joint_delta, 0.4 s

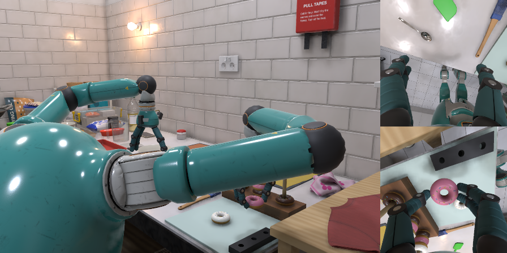R joints 111 92 -70 116 103 -89 -98, 467 -297 863, 1 1 -100, -85 52 0, 49, tips 0 -34 145, 12 33 147, -12 33 147. L joints 131 64 -76 100 -72 97 -24, 508 134 941, 0 0 -100, 0 -100 0, 126, tips 0 75 145, 12 -74 147, -12 -74 147. Torso joints 327. Base. Camera -360 -654 1246, 81 56 -19, 57 -82 -2

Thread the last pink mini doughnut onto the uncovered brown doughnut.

R549437522334508411477485t500502500i500498500m500498500
